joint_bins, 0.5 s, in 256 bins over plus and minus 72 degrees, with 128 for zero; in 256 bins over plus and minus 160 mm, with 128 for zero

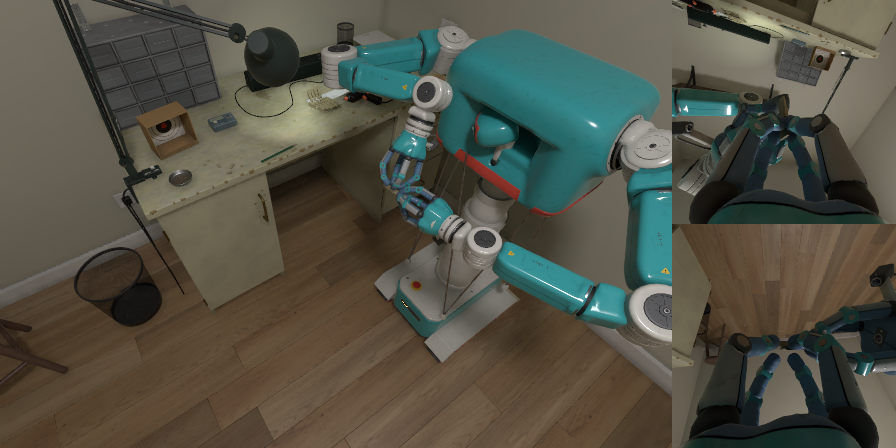R joints 85 40 -62 128 64 -96 55, 411 -59 945, 49 14 -86, 57 69 44, 18, tips 0 -16 122, 15 0 122, 0 15 121, -15 0 122. L joints 59 50 -69 115 -14 8 52, 415 -21 935, 12 -99 -6, 49 11 -86, 3, tips 0 8 121, 5 0 123, 0 -8 122, -5 0 123. Torso joints 356. Camera 881 372 1540, -37 -52 -77, -82 57 1

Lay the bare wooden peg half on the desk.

127 127 127 127 126 129 127 50 128 122 131 139 128 133 128 139 133 117 128 133 128 128 128 128 128 128 128 0 128 126 126 126 128 125 128 129 125 130 128 125 128
